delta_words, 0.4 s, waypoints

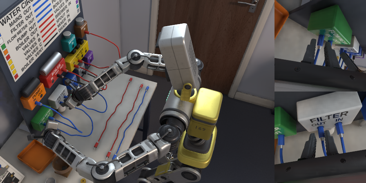R -358 1138 928, -66 71 25, 34 -1 94, 21. L -416 1140 777, -39 57 72, 23 -70 67, 21. Base. Camera 1265, 1 75 66, 100 -2 0

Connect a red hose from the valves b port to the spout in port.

R right 71 up 19 near 39 cw 8 tipright 1 L right 50 up 30 near 58 tipnear 4 ccw 8 tipleft 1 open 2 B500500500
